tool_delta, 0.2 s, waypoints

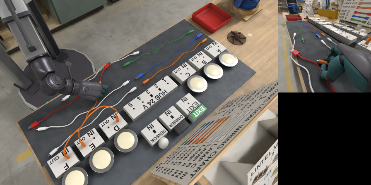R -172 771 461, 12 85 51, 97 0 -24, 0, tips 18 32 104, 19 60 104, 6 36 87, -9 31 78, -18 32 70. Base. Camera 769, 1 87 49, 100 -1 0

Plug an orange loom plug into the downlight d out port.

R500500501500500500499t499503500i500495499m500500500r500499500l500500500 B500500500
